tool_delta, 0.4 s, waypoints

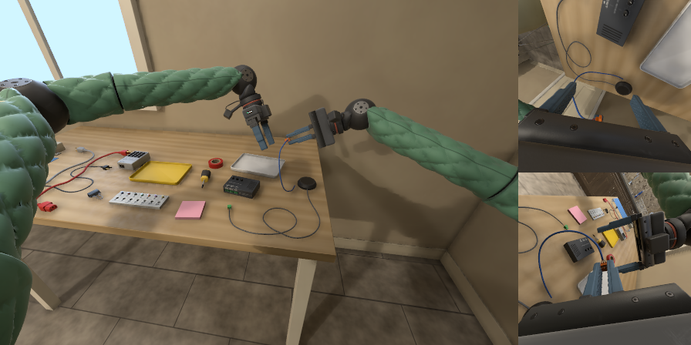R 101 272 634, -91 40 9, -33 -86 40, 11. L 26 293 645, 37 86 -35, 26 27 93, 98. Camera 466, 0 53 85, 100 0 0

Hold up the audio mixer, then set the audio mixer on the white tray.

R503495491485500524489 L563481548482496518500
